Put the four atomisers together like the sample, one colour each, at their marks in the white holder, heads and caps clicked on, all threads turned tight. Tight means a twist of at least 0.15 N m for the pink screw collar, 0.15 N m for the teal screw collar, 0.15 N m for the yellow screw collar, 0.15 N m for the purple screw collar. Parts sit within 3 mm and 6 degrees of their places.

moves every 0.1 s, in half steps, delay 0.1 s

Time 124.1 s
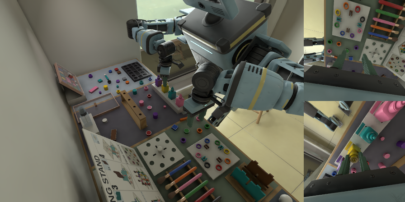C543 R514646443500600500473500404026e469586505 L538625353500600500415500448048e608569319

R501500498500608500500
R501502498500608500500e501500498
R500500500500610500500
R500500500498610499500
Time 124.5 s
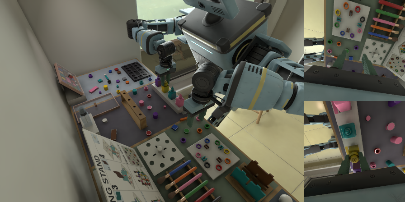C543 R514646442500600500411500454026e469586505 L538625353500600500415500448048e608569319

R500500500498610499500
R500500500500610500500e501500498
R501500498500610500500
R499500498500610500500
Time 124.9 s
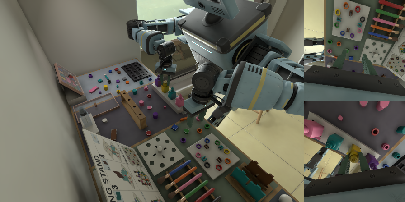C543 R514646443500600500406500534026e469587505 L539625353500600500415500448048e608569319

R498500499500610500500
R500500500500610500500e500500500
R500500500499608502500
R500502500500610500500
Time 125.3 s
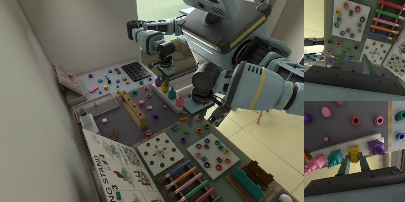C543 R514646442500600500461500592026e469587505 L538625353500600500415500448048e608569319

R500502500498612499500
R501502498500614500500e500504500
R501502498500604500500
R499500498500568500500
